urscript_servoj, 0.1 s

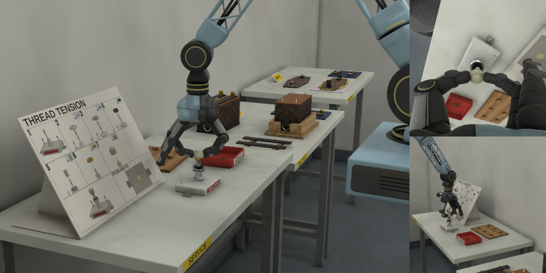R joints 19 32 25 117 -24 36 -10, 634 6 92, 0 -1 -100, 86 51 -1, 23, tips 0 -26 158, 30 103 173, 0 20 160, -30 96 176. Torso joints 532. Camera -93 1389 578, 44 -86 -27, -89 -46 0
servoj([0.3403, 0.5670, 0.4347, 2.0403, -0.4109, 0.6219, -0.1665])
rq_move(217)
set_thumb([0.000, -0.026, 0.158])
set_index([0.030, 0.103, 0.173])
set_middle([0.000, 0.020, 0.160])
set_ring([-0.030, 0.096, 0.176])
set_torso([0.532])

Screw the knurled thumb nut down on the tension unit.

servoj([0.2468, 0.5466, 0.3202, 2.0417, -0.3145, 0.6040, 0.2307])
rq_move(242)
set_thumb([0.000, -0.019, 0.155])
set_index([0.030, 0.103, 0.172])
set_middle([0.000, 0.010, 0.155])
set_ring([-0.030, 0.095, 0.176])
